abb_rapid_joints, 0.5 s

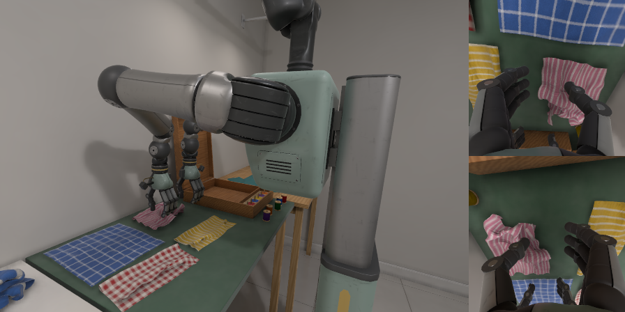R joints 104 27 -121 101 -64 7 -18, 522 -145 84, 1 0 -100, -100 -1 -1, 58, tips 0 -38 145, 23 37 147, 0 37 147, -23 37 147. L joints 100 7 -117 85 -65 12 -10, 535 8 76, -1 -1 -100, 100 1 -1, 58, tips 0 39 145, 23 -37 147, 0 -37 147, -23 -37 147. Torso joints 736. Base. Camera -90 622 437, 45 -88 -16, -88 -47 5
T_ROB_R: MoveAbsJ [104.3,26.7,-120.8,101.3,-63.7,7.3,-17.6], vmax, fine, tool0;
T_ROB_R: g_MoveTo 57.9;
T_ROB_R: Set_thumb [0.0,-38.4,145.0];
T_ROB_R: Set_index [23.0,37.2,146.8];
T_ROB_R: Set_middle [0.0,37.2,146.8];
T_ROB_R: Set_ring [-23.0,37.5,146.6];
T_ROB_L: MoveAbsJ [100.0,6.5,-117.0,85.5,-64.6,12.2,-9.9], vmax, fine, tool0;
T_ROB_L: g_MoveTo 58.2;
T_ROB_L: Set_thumb [0.0,38.9,145.4];
T_ROB_L: Set_index [23.0,-37.0,146.7];
T_ROB_L: Set_middle [0.0,-37.0,147.0];
T_ROB_L: Set_ring [-23.0,-36.8,146.8];
Set_torso [736.0];
Set_base [0.0,0.0,0.0];

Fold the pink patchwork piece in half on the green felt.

T_ROB_R: MoveAbsJ [101.9,24.0,-121.1,93.6,-63.0,8.9,-19.1], vmax, fine, tool0;
T_ROB_R: g_MoveTo 32.0;
T_ROB_R: Set_thumb [0.0,-20.9,142.7];
T_ROB_R: Set_index [23.0,23.5,145.4];
T_ROB_R: Set_middle [0.0,23.4,145.4];
T_ROB_R: Set_ring [-23.0,24.6,145.2];
T_ROB_L: MoveAbsJ [97.6,5.0,-118.6,81.3,-63.2,12.4,-12.9], vmax, fine, tool0;
T_ROB_L: g_MoveTo 40.5;
T_ROB_L: Set_thumb [0.0,29.3,145.3];
T_ROB_L: Set_index [23.0,-28.1,146.7];
T_ROB_L: Set_middle [0.0,-27.5,147.0];
T_ROB_L: Set_ring [-23.0,-28.9,146.3];
